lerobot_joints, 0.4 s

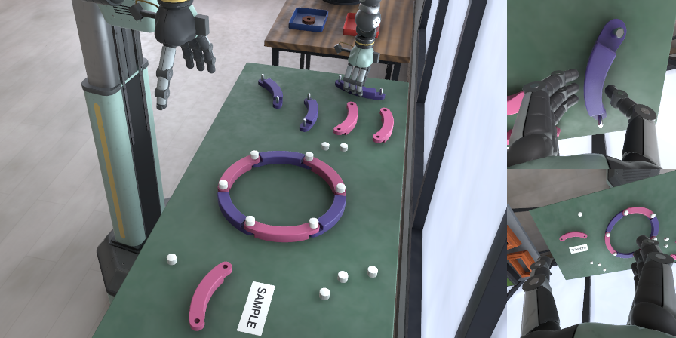R joints 1 136 3 110 -75 44 27, 399 -468 439, 0 0 -100, 0 100 0, 126, tips 0 -75 145, 23 74 147, 0 74 147, -23 74 147. L joints 85 43 -115 75 -62 4 22, 576 355 31, 0 0 -100, 19 98 -1, 40, tips 0 30 145, 23 -28 146, 0 -27 147, -23 -28 146. Torso joints 812. Base. Camera 854 -1231 934, -30 72 -62, 92 38 1
{"right_j1.pos": 1.4, "right_j2.pos": 135.9, "right_j3.pos": 3.3, "right_j4.pos": 109.9, "right_j5.pos": -75.0, "right_j6.pos": 44.2, "right_j7.pos": 26.8, "right_grip.pos": 100, "right_thumb_x.pos": 0.0, "right_thumb_y.pos": -75.3, "right_thumb_z.pos": 145.1, "right_index_x.pos": 23.0, "right_index_y.pos": 73.6, "right_index_z.pos": 146.7, "right_middle_x.pos": 0.0, "right_middle_y.pos": 73.6, "right_middle_z.pos": 146.7, "right_ring_x.pos": -23.0, "right_ring_y.pos": 73.6, "right_ring_z.pos": 146.7, "left_j1.pos": 85.3, "left_j2.pos": 43.4, "left_j3.pos": -114.5, "left_j4.pos": 74.7, "left_j5.pos": -62.1, "left_j6.pos": 4.0, "left_j7.pos": 21.8, "left_grip.pos": 32, "left_thumb_x.pos": 0.0, "left_thumb_y.pos": 30.5, "left_thumb_z.pos": 144.9, "left_index_x.pos": 23.0, "left_index_y.pos": -27.9, "left_index_z.pos": 146.5, "left_middle_x.pos": 0.0, "left_middle_y.pos": -27.0, "left_middle_z.pos": 146.9, "left_ring_x.pos": -23.0, "left_ring_y.pos": -27.9, "left_ring_z.pos": 146.5, "t1.pos": 812.4, "forward.pos": 0.0, "left.pos": 0.0, "turn_left.pos": 0.0}

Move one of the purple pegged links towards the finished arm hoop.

{"right_j1.pos": 1.4, "right_j2.pos": 136.0, "right_j3.pos": 3.3, "right_j4.pos": 109.9, "right_j5.pos": -75.0, "right_j6.pos": 44.2, "right_j7.pos": 26.8, "right_grip.pos": 100, "right_thumb_x.pos": 0.0, "right_thumb_y.pos": -75.3, "right_thumb_z.pos": 145.1, "right_index_x.pos": 23.0, "right_index_y.pos": 73.6, "right_index_z.pos": 146.8, "right_middle_x.pos": 0.0, "right_middle_y.pos": 73.6, "right_middle_z.pos": 146.8, "right_ring_x.pos": -23.0, "right_ring_y.pos": 73.6, "right_ring_z.pos": 146.8, "left_j1.pos": 84.5, "left_j2.pos": 43.1, "left_j3.pos": -114.5, "left_j4.pos": 74.0, "left_j5.pos": -61.3, "left_j6.pos": 3.7, "left_j7.pos": 21.6, "left_grip.pos": 10, "left_thumb_x.pos": 0.0, "left_thumb_y.pos": 26.3, "left_thumb_z.pos": 145.0, "left_index_x.pos": 23.0, "left_index_y.pos": -16.0, "left_index_z.pos": 146.5, "left_middle_x.pos": 0.0, "left_middle_y.pos": -20.2, "left_middle_z.pos": 147.0, "left_ring_x.pos": -23.0, "left_ring_y.pos": -17.0, "left_ring_z.pos": 146.5, "t1.pos": 812.4, "forward.pos": 0.0, "left.pos": 0.0, "turn_left.pos": 0.0}
